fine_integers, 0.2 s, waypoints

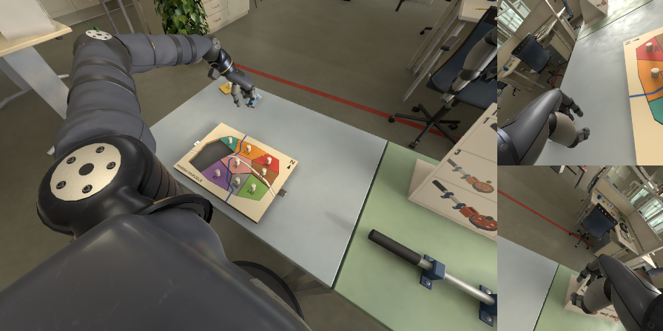R 611 13 331, 0 0 -100, 100 0 0, 12, tips 15 28 124, 16 66 126, 6 43 74, -10 40 66, -21 39 60. L 531 510 71, -1 1 -100, -70 71 1, 12, tips 15 -27 124, 15 -66 126, 6 -43 74, -10 -40 66, -21 -39 60. Base. Head 45 55. Camera 101 52 556, 40 41 -82, 71 -70 0
61063,1324,33129,-22213,-22205,16,1192,1510,2757,12410,1556,6551,12578,632,4347,7426,-990,4042,6577,-2130,3896,5965,53055,51021,7106,11953,-28978,-161,1237,1466,-2740,12442,1488,-6607,12577,636,-4347,7407,-1033,-4009,6610,-2113,-3922,5953,0,0,0,7891,9618

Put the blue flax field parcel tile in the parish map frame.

61047,1284,33144,-22213,-22203,11,1202,1524,2717,12496,1546,6554,12579,628,4355,7444,-993,4049,6584,-2100,3896,5972,54908,51898,7179,16952,-26439,-191,1223,1478,-2727,12445,1474,-6586,12571,629,-4364,7420,-1042,-4017,6610,-2070,-3916,5952,-1,0,0,7891,9618
